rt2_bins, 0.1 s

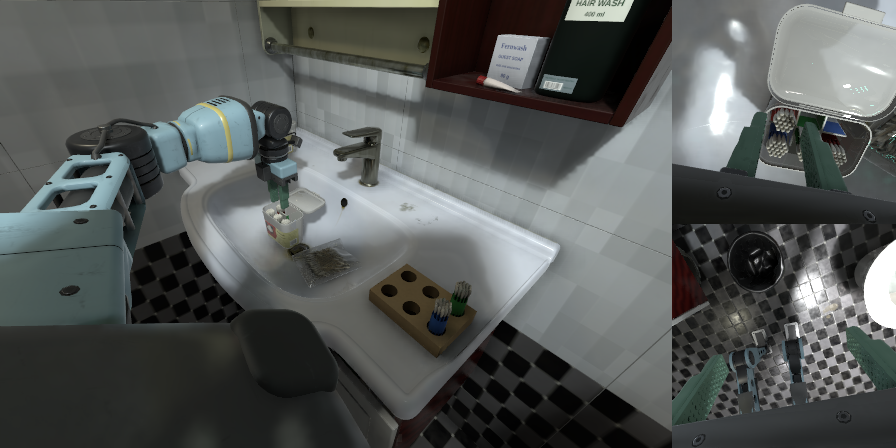R 408 -142 958, 0 0 -100, 0 -100 0, 110. L 405 720 802, -1 3 -100, 24 -97 -3, 33. Base. Head 59 36. Camera 192 75 1211, 41 69 -59, 86 -51 0

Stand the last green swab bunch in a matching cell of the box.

0 128 128 128 128 128 128 0 128 127 132 128 128 128 179 128 128 128 128 128
